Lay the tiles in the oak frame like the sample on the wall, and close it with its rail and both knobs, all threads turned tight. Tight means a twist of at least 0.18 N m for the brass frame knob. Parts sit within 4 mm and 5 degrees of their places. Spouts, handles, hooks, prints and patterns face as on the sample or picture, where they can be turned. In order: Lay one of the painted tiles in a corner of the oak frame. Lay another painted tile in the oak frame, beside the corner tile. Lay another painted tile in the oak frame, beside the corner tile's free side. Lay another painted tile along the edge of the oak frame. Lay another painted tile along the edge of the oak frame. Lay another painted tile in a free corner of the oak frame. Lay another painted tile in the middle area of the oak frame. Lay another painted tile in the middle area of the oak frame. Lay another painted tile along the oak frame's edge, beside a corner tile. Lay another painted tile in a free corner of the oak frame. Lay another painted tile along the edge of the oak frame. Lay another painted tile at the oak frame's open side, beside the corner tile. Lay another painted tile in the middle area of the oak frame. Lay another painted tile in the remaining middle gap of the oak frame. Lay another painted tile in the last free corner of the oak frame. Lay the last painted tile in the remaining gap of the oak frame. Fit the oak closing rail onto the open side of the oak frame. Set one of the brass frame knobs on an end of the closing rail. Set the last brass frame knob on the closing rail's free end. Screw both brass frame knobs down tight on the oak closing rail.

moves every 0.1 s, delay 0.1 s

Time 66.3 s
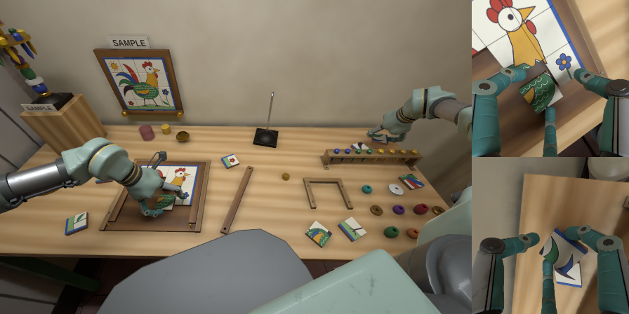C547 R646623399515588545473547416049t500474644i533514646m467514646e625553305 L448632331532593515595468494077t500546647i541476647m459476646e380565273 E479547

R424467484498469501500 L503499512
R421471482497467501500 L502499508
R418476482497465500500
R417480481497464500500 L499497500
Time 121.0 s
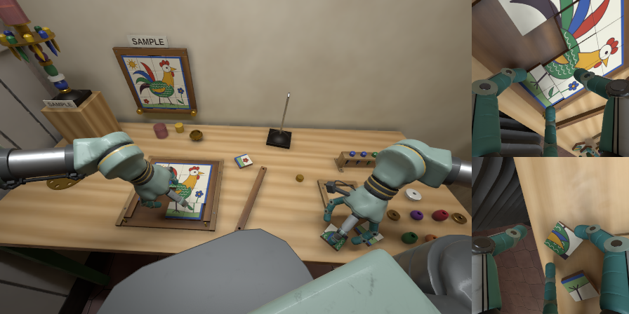C547 R571628300469591473569541560077t500454647i541523646m460523647e640555271 L453625326517596520502479598077t500546647i540477647m459476647e385550280 E479547

R494517494 L500521499
R495516495 L501517498
R496512496 L502509499
R498507497 L504503498
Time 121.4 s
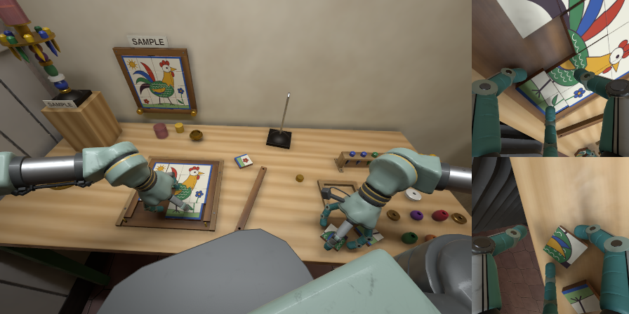C547 R569634299469591473569541560077t500454647i541523646m460523647e639556274 L454632326517596520502480598077t500546647i540477647m459476647e386554280 E479547

L506499498
L507499498
Rm499500500 L508498499
L507499499
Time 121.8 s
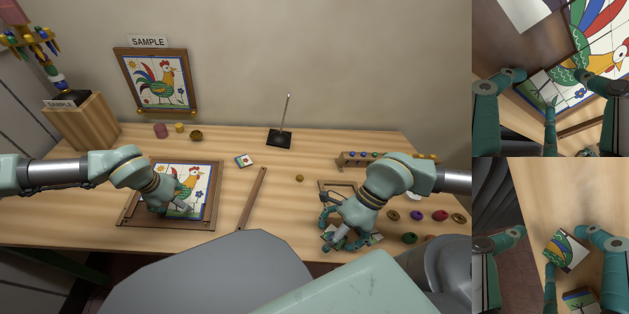C547 R569636299469591473569541560077t500454647i541523646m460523647e639556275 L456633326517596520502479598077t500546647i540477647m459476647e387554282 E479547

Rm499501500 L506499499
L504499498
L502498498
L499494498
